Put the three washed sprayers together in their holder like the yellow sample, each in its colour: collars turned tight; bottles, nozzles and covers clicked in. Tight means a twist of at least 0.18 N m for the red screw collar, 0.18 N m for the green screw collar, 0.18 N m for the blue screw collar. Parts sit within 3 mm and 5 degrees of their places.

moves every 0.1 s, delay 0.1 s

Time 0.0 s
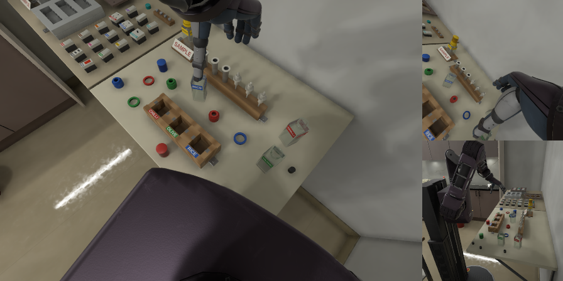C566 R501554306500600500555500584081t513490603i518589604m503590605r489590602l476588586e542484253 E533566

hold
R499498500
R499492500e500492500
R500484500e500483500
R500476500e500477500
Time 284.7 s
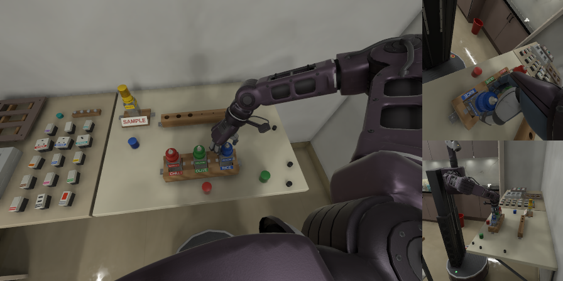C557 R511633324518598511417521449044t513511604i520567606m505567606r491534555l482533550e576553313 E481558

R500500498500439500500e476504513
R501500498500440500500e473498514
R501499499500439500500e470494513
R501499499500439500500
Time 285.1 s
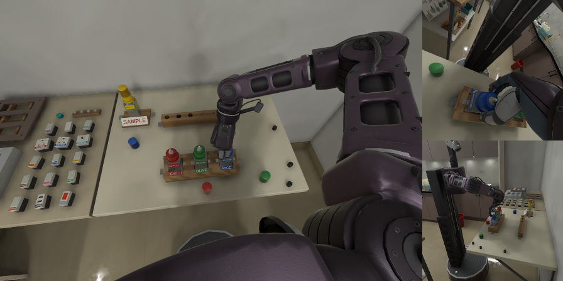C557 R511633324504598520483521404044t513511604i520567606m505567606r491534555l482533550e567555319 E481558

R501500499500440500500
R501500500500439500500
R501500500500446500500
R500500500500467500500
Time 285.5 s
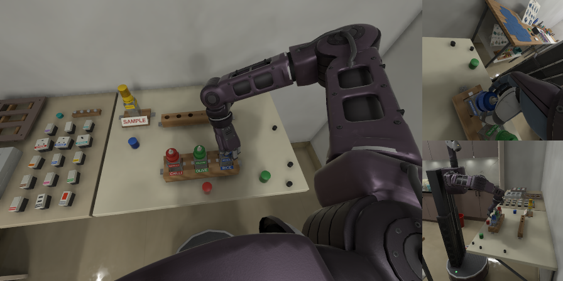C557 R512633324487598516560521423044t513511604i520567606m505567606r491534555l482533550e558554322 E481558

hold
hold
R500499498t500502500i500497500m501497500
R500499497t500505500i500495500m501495500
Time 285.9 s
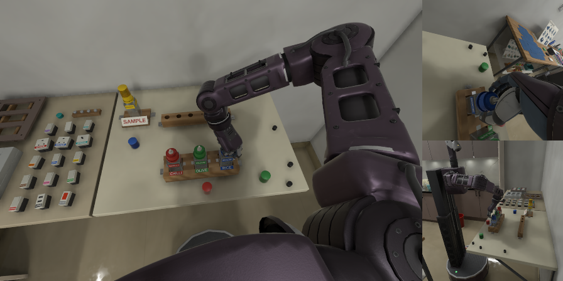C557 R512633324484598513574520435043t513512604i520567606m505567606r491534555l482533550e556553323 E481558

R500499498501501500500i500495500m500495500e494487501
R500499499501502500500t500505500i500494500m500494500e494485501
R499499499500504500500t500504500i500494500m500494500e494489501
R499500498500510500500t500499500i500499500m500494500e498494500
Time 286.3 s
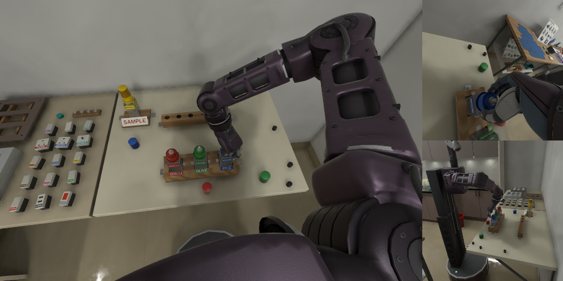C557 R512633324484598514572521434033t513516605i520562606m505561606r491534555l482533550e554550323 E481558

R498499499500527500500t501506499i499497499m500497499e502494499
R497500499500545500500t502518496i499492498m500494497r500500498l500500498
R497500499500556500500t503527493i498488497m499491496l501500498
R498500499500558500500t503525493m499490496r500500497
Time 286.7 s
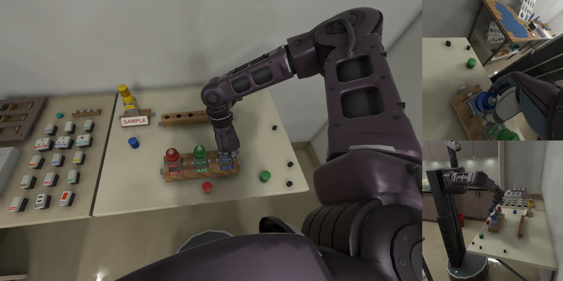C557 R511633323492598519537521410030t512517604i520560605m506560605r491534555l482533549e555548323 E481558

R498499499500557500500t503525493i498486497m499488496l501500498
R498499500500558500500t503525492i499485496r500500498e531510488
R498499500500558500500t504527491i499484496m500486495r500500498l500500498
R498499500500556500500r500500498l500500498
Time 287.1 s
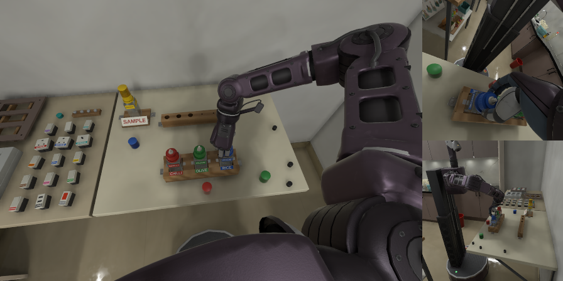C557 R511633324509598519461521410029t511518604i520560605m505559605r491534552l483533547e566552319 E481558

R498499500500543500500r500500498
R499499500501529500500r500500498l500501498
R499500499501522500500e512503493
R499500499500520500500t505527491r500501498l500501498
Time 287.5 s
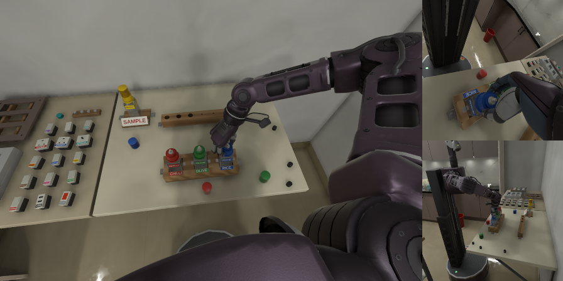C557 R511633324517598512420521444029t511518604i521560605m505560605r492534550l482533545e574553315 E481558

R500499499500520500500
R500499500500520500500
R499499500500520500500
R499500500500520500500r500501499l500501499
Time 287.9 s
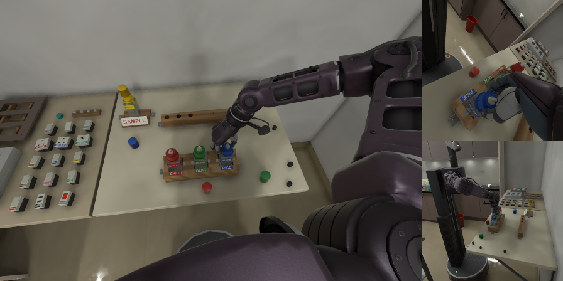C557 R511633324519598505406520472029t512518604i521560605m505559605r492534548l482534543e579553312 E481558

R499500500501520499500
R499499500500520499500e509505495
R500499499500520500500
R500500499500520500500
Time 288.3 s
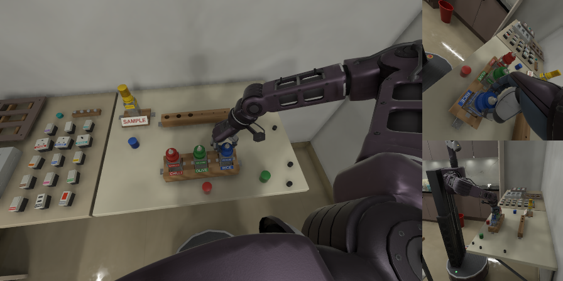C557 R511633324520598500402520499029t512518604i521560605m505559605r492535547l482535542e582554310 E481558

R500499499500520500500
R499499500500520499500
R500500500500520499500t506528490i497484495r500501500
R500500500500520500500
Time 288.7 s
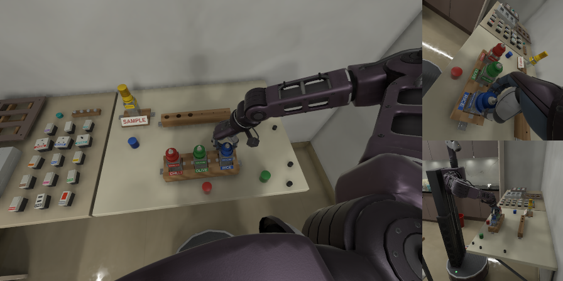C557 R511633324520598495405521522029t511518604i521560605m506559605r492535547l482535542e583555309 E481558

R500500499500520500500
R500500499500520499500
R500499499500520499500
R500499500500520499500t510528491
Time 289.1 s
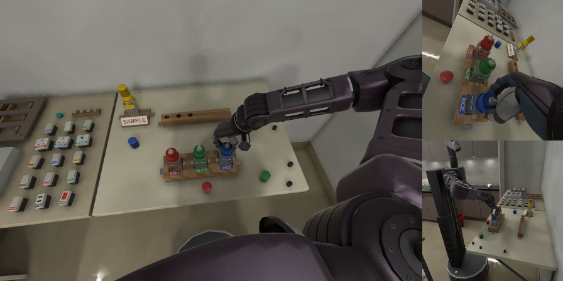C557 R511633324518598489416520550029t508518604i521559605m506560605r492536547l482535542e584558307 E481558

R500500500500516500500
R499500499500511500500
R499499499500508500500t512528490
R499499499500507499500
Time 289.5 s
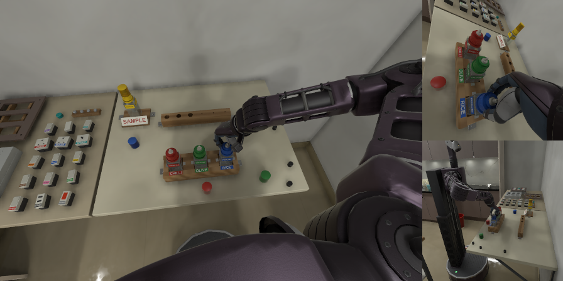C557 R511633324515598487425520563029t508518604i521559605m506560605r492536547l482535542e584559307 E481558

R499500499500500500500
Rt513529490i497485496m498485494
hold
hold
